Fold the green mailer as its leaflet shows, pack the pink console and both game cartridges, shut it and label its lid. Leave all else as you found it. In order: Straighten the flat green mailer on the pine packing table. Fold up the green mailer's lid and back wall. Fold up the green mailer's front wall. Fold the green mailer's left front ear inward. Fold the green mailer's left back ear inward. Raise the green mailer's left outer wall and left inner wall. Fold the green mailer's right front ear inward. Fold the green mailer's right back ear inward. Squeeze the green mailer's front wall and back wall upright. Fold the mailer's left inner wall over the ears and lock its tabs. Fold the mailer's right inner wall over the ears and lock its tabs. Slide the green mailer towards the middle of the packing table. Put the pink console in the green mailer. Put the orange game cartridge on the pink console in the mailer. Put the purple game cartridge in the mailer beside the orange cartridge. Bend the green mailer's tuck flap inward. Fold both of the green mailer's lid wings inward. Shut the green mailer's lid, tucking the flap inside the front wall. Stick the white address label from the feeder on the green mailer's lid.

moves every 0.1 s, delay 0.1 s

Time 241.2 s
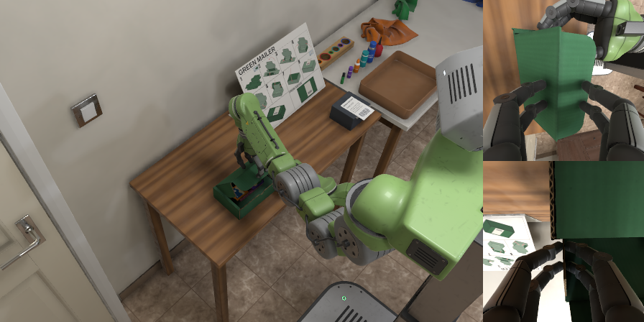C552 R525826504430523567431501428001t518492647i518509647m482510647r482493647e641792439 L511810484515598485570479432053t519535646i518465647m482465647r482535646e538752426

R531490473t500497499i500504499m500503499r500496499 L501499498
R530490476500500500500t500490500i500509500m500509499r500490500
R522494489495501496500t500488501i500511501m500512499r500488501
R512498502489501491500i500508501m500508500
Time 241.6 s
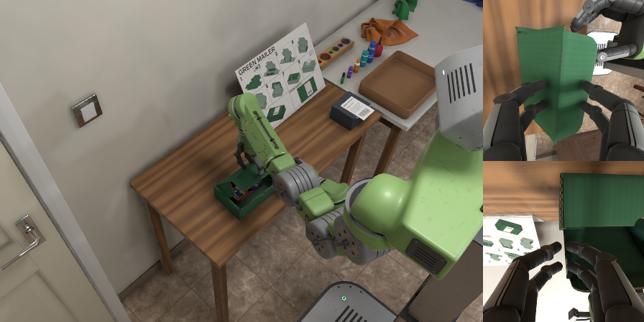C552 R537823495430523567431501428009t518488646i518513646m482514646r482489646e654790436 L511810484515598485570479432053t519535646i518465647m482465647r482535646e538752425

R506500508486501489500i500504500
R506501508485501489500
R507500508485501489500
R507500508484500489500 L501500499501500500500
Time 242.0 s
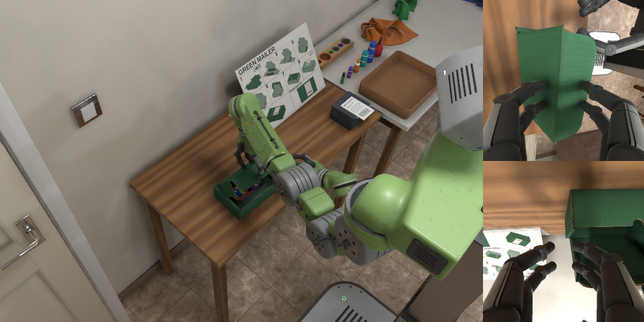C552 R541823497436545562429497429026t518479647i518521647m482522646r482480647e654784435 L511810484515598485570479432053t519535646i518465647m482465647r482536646e538752426

R505501508484500489500
R503502507483499491500 Lr500499500
R500502506482498493500 L500500499
R499503506482497494500
